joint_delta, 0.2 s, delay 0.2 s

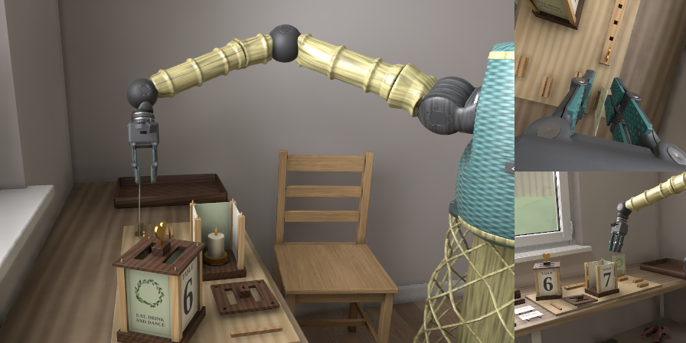R joints 154 68 0 74 -40 -65 -79, 666 -800 939, 20 29 -94, 82 -57 -1, 28. Torso joints 602. Base. Camera 1324 176 1275, -73 -63 -26, -66 75 3

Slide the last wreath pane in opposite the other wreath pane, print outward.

R468507512450507487460500
